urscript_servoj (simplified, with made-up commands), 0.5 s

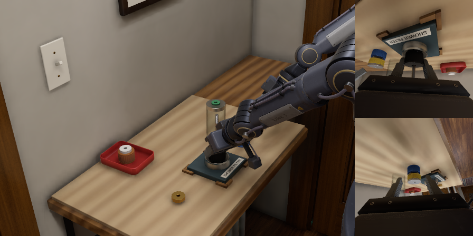R joints 5 15 21 120 -4 18 -34, 458 -69 944, 44 47 -76, -72 69 0, 61. L joints -16 20 -9 115 17 13 -48, 514 106 928, 54 -37 -75, 57 82 0, 45. Torso joints 436. Camera 92 1058 1627, 43 -76 -50, -88 -47 -5
right: servoj([0.0852, 0.2574, 0.3598, 2.0963, -0.0744, 0.3075, -0.5872])
right: rq_move(113)
left: servoj([-0.2747, 0.3450, -0.1529, 2.0067, 0.2953, 0.2212, -0.8323])
left: rq_move(150)
set_torso([0.436])

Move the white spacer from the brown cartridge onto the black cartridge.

left: servoj([-0.2866, 0.3154, -0.1685, 2.0167, 0.2833, 0.2422, -0.8230])
left: rq_move(113)
